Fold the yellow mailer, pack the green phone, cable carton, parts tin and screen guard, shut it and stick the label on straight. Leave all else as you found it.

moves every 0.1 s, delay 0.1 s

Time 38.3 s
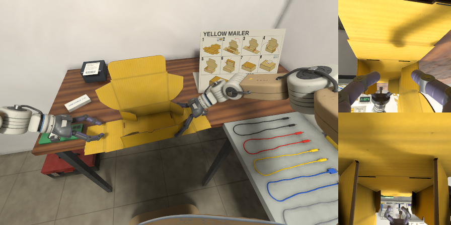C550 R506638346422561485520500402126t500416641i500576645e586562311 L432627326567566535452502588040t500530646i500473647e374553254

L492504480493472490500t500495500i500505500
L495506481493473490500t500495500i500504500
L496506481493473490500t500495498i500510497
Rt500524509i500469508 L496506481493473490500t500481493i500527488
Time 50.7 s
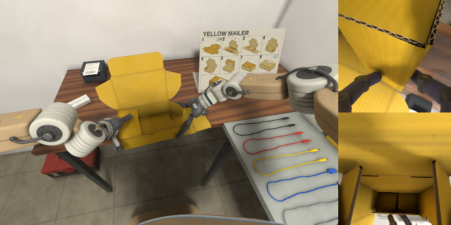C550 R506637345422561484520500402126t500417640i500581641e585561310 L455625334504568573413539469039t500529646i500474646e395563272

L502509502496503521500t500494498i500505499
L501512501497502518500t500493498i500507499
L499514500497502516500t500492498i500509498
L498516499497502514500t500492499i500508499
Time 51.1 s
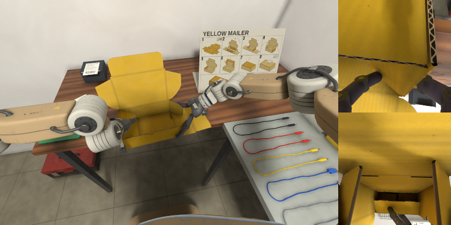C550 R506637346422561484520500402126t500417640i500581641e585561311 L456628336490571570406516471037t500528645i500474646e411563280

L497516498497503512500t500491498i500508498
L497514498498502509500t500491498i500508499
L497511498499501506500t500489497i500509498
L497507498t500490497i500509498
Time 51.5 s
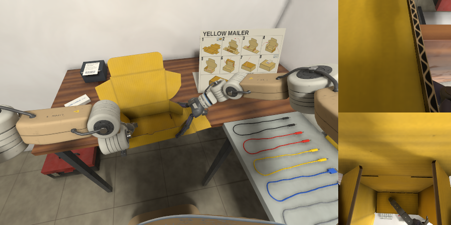C550 R506637345422561484520501402126t500417640i500581641e585561310 L454635336480571568403498474023t500522645i500482644e418565281

L497503498500500500500t500489497i500509498
L496502497500500495500t500488497i500511497
L496501497501500491500i500513497
L495500497502500489500t500488496i500515495
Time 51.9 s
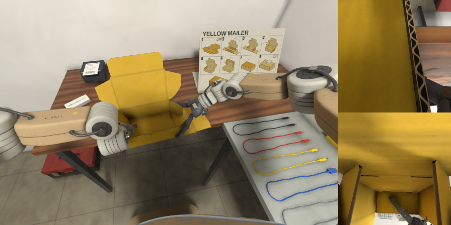C550 R506637346422561484520501402126t500417640i500581641e584561311 L453636336481570569403499474021t500520644i500482644e416566281

L495499497503500487500i500517494
L494499497503500487500t500487496i500521493
L494498497503500488500i500521492e471488492
L496498498502500492500t500487495i500524490
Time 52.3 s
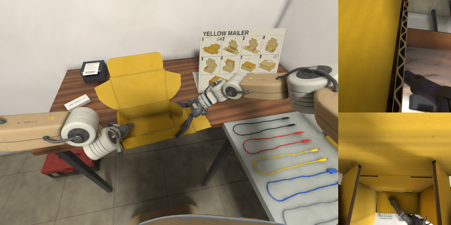C550 R506637345422561484520501402126t500417641i500581642e585561311 L452636335494570571405518474019t500516644i500481646e405564277

L497498498502500495500t500486495i500527488
L499498498501500497500i500528487
L499498498501500497500t500485494i500529486
L500497499501500497500
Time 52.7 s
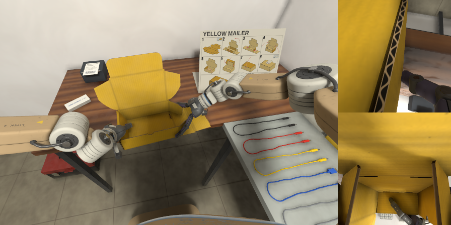C550 R506637345422561484520500402126t500417641i500580642e585561310 L452636335498569573406524475016t500515644i500483646e401562276

L501498499501500499500t500483492i500529485
L502500499500500504500t500482492i500528485
Rt500509504i500489505 L502502499500500510500t500481492i500526486
L502503500500500513500t500481491
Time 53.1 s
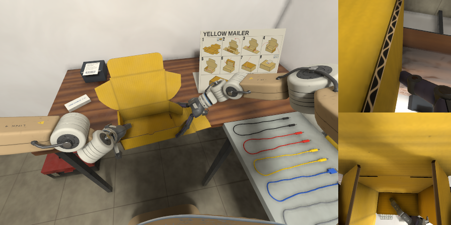C550 R507637345422561484520500402126t500417641i500580642e585561310 L452636335497568573406522475004t500512643i500492643e401562276

L502504501500500514500t500480491i500524487
L502505501499499513500
L502507501499499514500t500480490i500526486
L502508501499499514500t500479489i500528483e532512505
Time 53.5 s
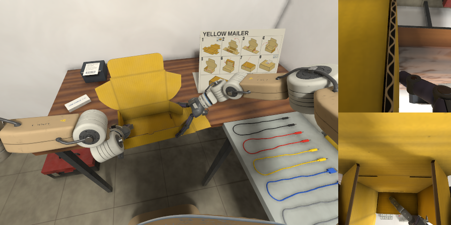C550 R506637346422561485520500402126t500417641i500580643e585561311 L452637336483566573403504475003t500511643i500492642e410567279

L501509501499500512500
L501509500499500508500t500478488i500529482
L501508500500499504500t500477488i500530482
Lt500476487i500531481
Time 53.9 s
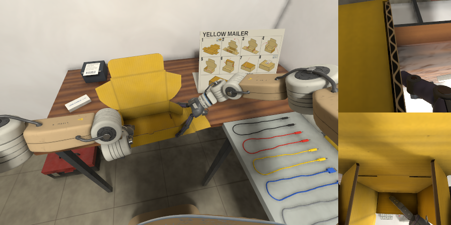C550 R506638346422561485520500402126t500417641i500579643e584562312 L452637337476565572403490476002t500512643i500492642e418571280

Lt500475486i500532480
Rt500506503i500494503
Rt500501501i500499501 Lt500474485i500533478
Rt500498499i500501499
Rt500497497i500503497
Rt500495496i500506496
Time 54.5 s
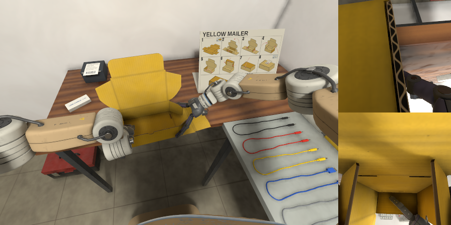C550 R506637346422561484520500402126t500415640i500580642e584562312 L452637337475565572404490475002t500512643i500493642e419571281

Rt500495496i500508495
Rt500496497
Rt500497498
R502498501i500502499 L500506500
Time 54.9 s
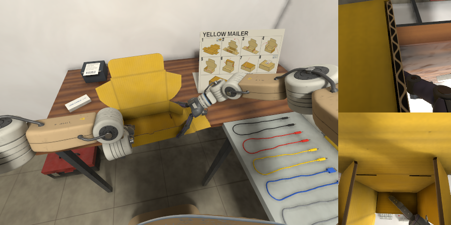C550 R506637346422561484520500402126t500410636i500586638e584562312 L452637337475565572404490475002t500511643i500493642e419571281

R509495503501497499500i500499500 L501502499501500500500
R516492506501495497500t500505503i500493504 L502498499500500500500
R518491506501494497500t500506504i500492505
R516491504500495497500t500506504i500492505 L501499498501500501500
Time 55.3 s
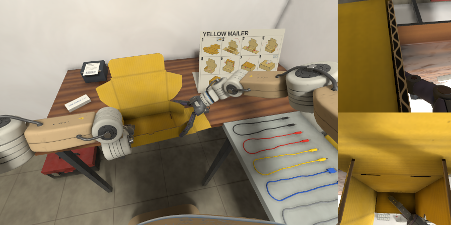C550 R509636347424562482524501403126t500409635i500587638e584560311 L452637336476566571403491476002t500511643i500492642e419571280

R510493501t500504503i500498502
R503496499t500509506i500492505
Rt500509507i500492505
R500497499t500510506i500491504
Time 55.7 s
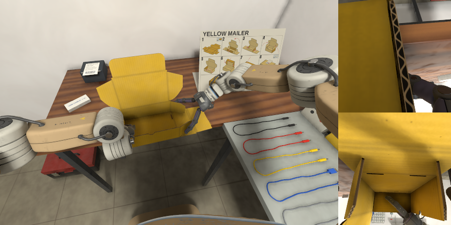C550 R514634348426564479528500404126t500416640i500580642e583557312 L452637336475565572404490476002t500511643i500492642e420571279

Rt500510503i500491502
R501497498t500509501i500498501
Rt500507500
Rt500504501i500492502
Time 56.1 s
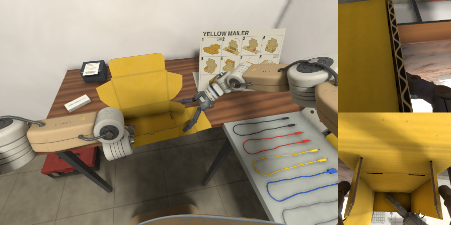C550 R514634349426564478528500404126t500428646i500571646e583557312 L452637336475565572404490475002t500511643i500492642e420571279

R500498498t500510504i500468505 Li500534477
R500497498t500525506i500446502
R500497499t500533504i500445497
R500497498t500521502i500464496
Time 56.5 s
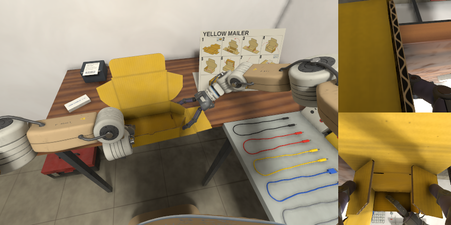C550 R515633349426564479528500404094t500439650i500550651e584557312 L452637336475565572404490475002t500511643i500492642e420571279

Rt500518496i500469484
R500498498t500487494i500532499 Lt500476487i500530481
Rt500481493i500541502 Lt500474485i500533478
R500498498t500477494 Lt500473484i500533477
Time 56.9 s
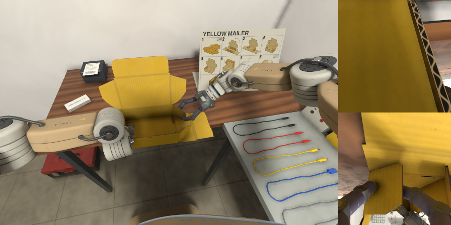C550 R515633349426564479528500404031t500463649i500511642e584556312 L452637336475565572403490476002t500512644i500493642e420571279

Rt500492498
Rt500500501
Rt500504502 L500498498
hold
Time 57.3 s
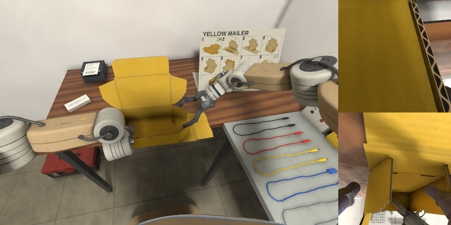C550 R515633349426564479528500404091t500444645i500552647e584556312 L452637336475565572403490476002t500512644i500493642e420571279

hold
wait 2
R499498498 L498498497t500478488i500527484
R498497498 L497498497t500483492i500520490
L497498497t500489495i500512495
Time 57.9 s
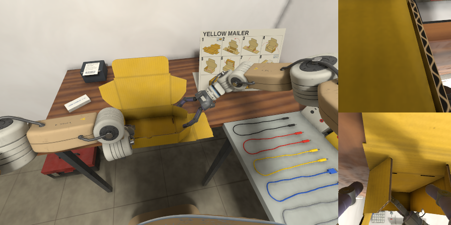C550 R515633349426564478528500404089t500447646i500553647e584556312 L452637335475565572403490476003t500512644i500493642e420572279

R500497498
hold
R500498499
hold
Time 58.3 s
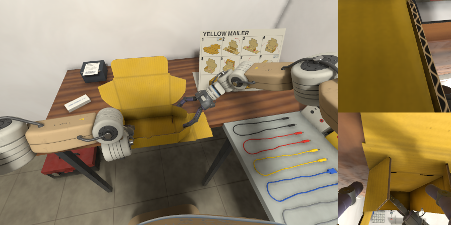C550 R515632349426564479528500404089t500447646i500553647e585556312 L452637335475565572403490476004t500513644i500492643e419572279

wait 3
L498498498
R499498497 L497498497
hold
R499498498
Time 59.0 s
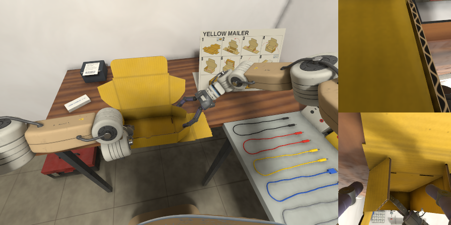C550 R515632349426564478528500404089t500447646i500553647e584556312 L451637335475565572404490476004t500513644i500492643e419572279

hold
hold
R489499489500504500500
R479499479500507500500
R474498473501509500500
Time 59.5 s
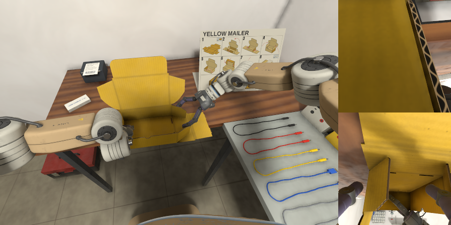C550 R514632347426564480526500403089t500447646i500553647e586556311 L451637335475565572404490476004t500513644i500492643e419572279

R474497475501508500500t500493501i500507500
R473497482500505500500t500492500
R474497490500502500500t500493500
R481498496t500496500
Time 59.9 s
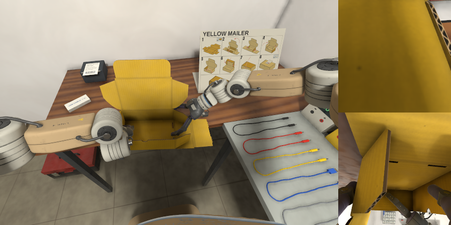C550 R503632339424564488516500401100t500440646i500557647e591556310 L451636335475565572403490476004t500513644i500493642e418572279

R490499497t500499500 Lt500491496i500509497
R495499497 Lt500497499i500503499
R498498497t500503500i500495500 Lt500501500i500499500
R513497500i500489499 L501497498
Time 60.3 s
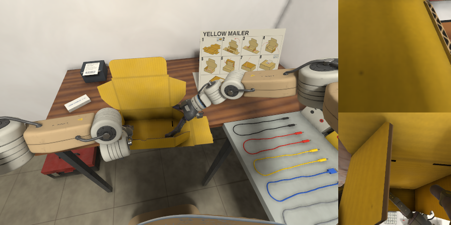C550 R498632338424564489515500401106t500436646i500559647e588557311 L451637335475565572403490476005t500514645i500493642e418572279

R530496502i500489500
R542495503i500489500
R545493502500502499500i500488500 L500494498499500499500t500498499
R545490496500511498500i500488500 L499476496494503493500e485469507
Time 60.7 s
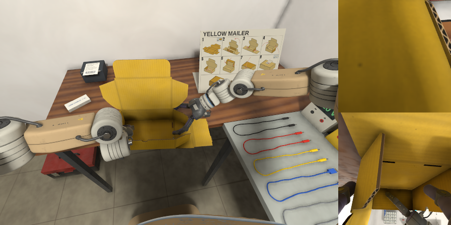C550 R506631339424564489515500401094t500439646i500550647e596555309 L451636335475565572403490476008t500516645i500491642e419572279

R545487490499521498500i500488500 L496457494488505487500t500499500i500495503e470442509
R538490485497527500500i500488500e550494468 L497448492484507485500t500494499i500504500e462429504
R528496483494528502500i500488500 L505451492482509485500t500487495i500515494e466442496
R519500484492527505500i500488500 L522468495482517489500t500481490i500527485e483465495
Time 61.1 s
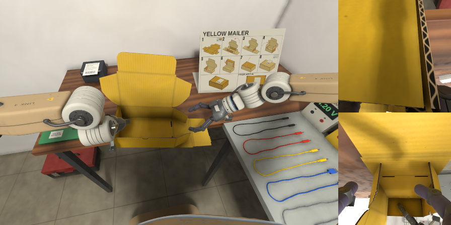C550 R526628337425566507489499401079t500439646i500534647e615552298 L451623333490577563402501482009t500514645i500489644e408553281

R515504485490527506500i500488500 L538486500483524494500t500479488i500531481
R512506485490527507500t500519500i500489497 L542506503486525499500t500477487i500534477
R510507483490528508500t500513500i500496500 L538519505488523501500t500476485i500537473
R509507482490528508500t500518500i500498500 L527533505490519504500
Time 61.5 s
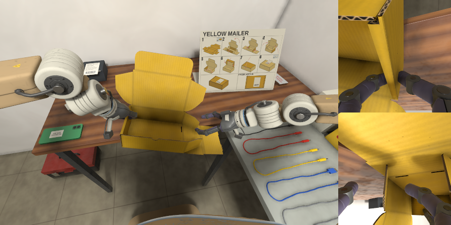C550 R534629332427563528453484413061t500442646i500521646e626555288 L464617333512589543401509509003t500511643i500490644e408544282

R509506482491527508500t500512500 L515541505493515506500t500474485i500539472
R509506483491527507500t500512500 L508540503496511506500i500538473
R509507483490527507500t500512500i500501500 L504534501497508504500
R508508485490528508500t500512500 L501538499497506503500i500536477
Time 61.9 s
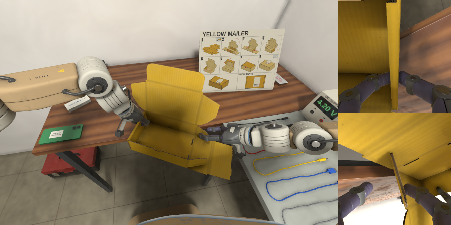C550 R538632326436560547426467441040t500462646i500519646e630560281 L472629336514594531405504530002t500511643i500492642e420550286

R508508487491526507500t500512500 L501535498498504502500
R505504491495516504500t500508499i500496499 L500525496
R501500496498506502500t500514495i500477491 L500518496499501501500
Rt500504500i500499500
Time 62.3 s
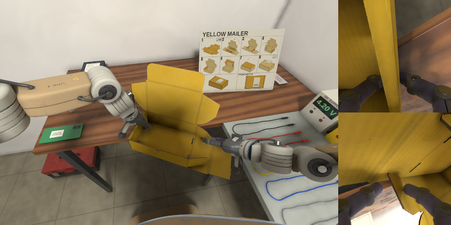C550 R542636321448562558415455472028t500475646i500520646e629566279 L473637337512595529406502535002t500512643i500493641e424553286

Rt500510498i500489496
Rt500497503i500512505
Ri500509503
R499499500i500511504
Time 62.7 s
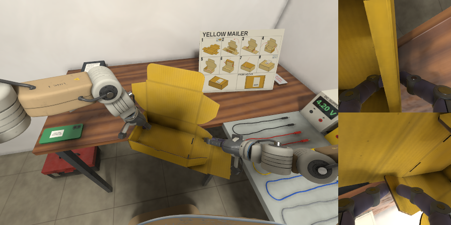C550 R542636321448562559415454474008t500485644i500510644e629566279 L473637337512595529406501535002t500512643i500493641e424553286

R499499501i500504501
Ri500501500
hold
hold
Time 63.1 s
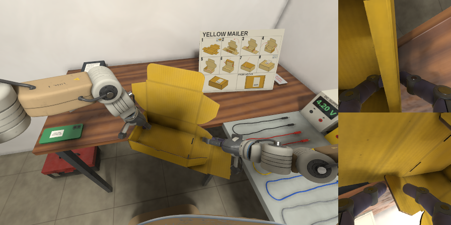C550 R542636322448562559415454474022t500480646i500519647e629566279 L473637337512595529406501535002t500512643i500493641e424553286

R506488493 L499509496
R512477485 L497504498500500500500
R515471481 L495504503
R512472483501499500500 L493504509
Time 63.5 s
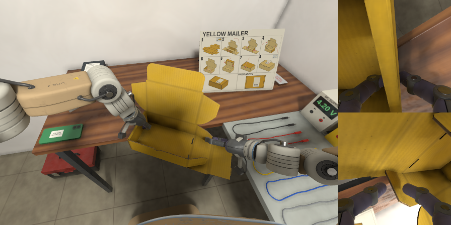C550 R544631319448562559415454474022t500480646i500519647e632563275 L472637337512595529407501536002t500512643i500493641e424553286

R505482497503493499500 L490503514500499500500
R498492511505486498500 L487502518500498500500
R495499519506482497500 L485501519500497500500
R495500519506482497500 L485500518500496500500
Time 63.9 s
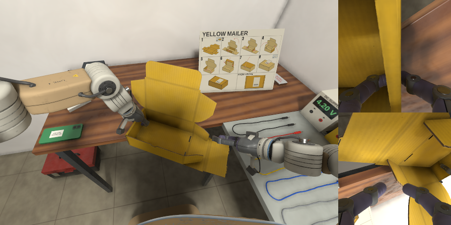C550 R547624317444560557417456465022t500480646i500519647e637556270 L470637342512595529406501535002t500511644i500492642e425553286

R495500519506482497500 L483500512500493500500
R495499518506482498500 L481500505501491500500
R495498519506482497500e493496516 L479500501501489500500
R494499519506482497500 L480500499500489500500
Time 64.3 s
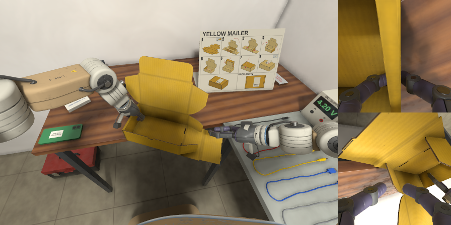C550 R545624325433558546428463441022t500480646i500519647e636554272 L464636347510595530404501527002t500512644i500493642e425553285

R494499520506482497500 L484500496500489500500
R495499519506482497500 L488500493500490501500
R495499520506482497500 L489500490500490501500e496498500
R494499520506482497500 L489500490500490500500
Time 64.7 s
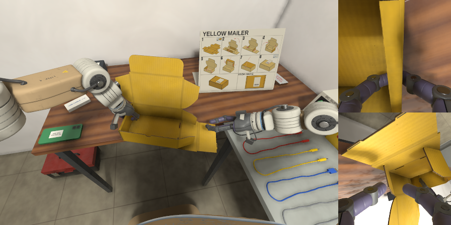C550 R543624333425557532445472422022t500480646i500519647e632553279 L458636346505595531401501513002t500512644i500493642e422553285

R493500519506482497500 L490500490500490500500
R493501518506482497500 L491499490500490500500t500474485i500533479
R492503516506482497500 L491499490500490500500t500473484i500534478
R491505515507482497500 L491500490500490500500t500472483i500535476
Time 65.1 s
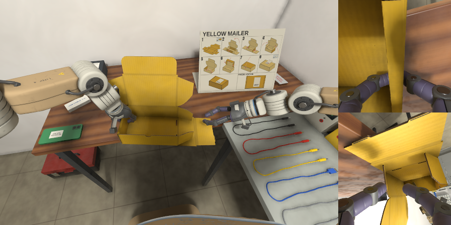C550 R540625341420558517466481408022t500480646i500519647e625554289 L455636343501595532400501500002t500512644i500493642e418553284

R490507513507483497500 L492500490500490500500t500476487i500530482
R489508512506482497500 L493499490500491500500t500477488i500529483
R487510510506482497500 L495500493500493500500t500475485i500532479
R486511509507482497500 L496500496500495500500t500475486i500531480
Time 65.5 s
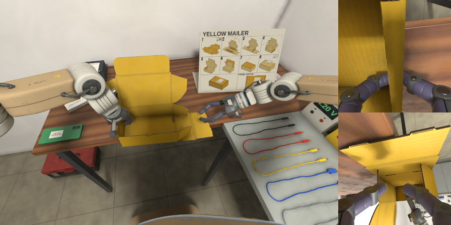C550 R536629346420560501491490401022t500480646i500519647e614554299 L452636340497595532401501486003t500512644i500493642e416553283

R487513507507482497500 L498500497t500480490i500525487
R488512507506484497500 Lt500481490i500524487
R491506504504490497500 Lt500480489i500525486
R496501500 Lt500477487i500529482
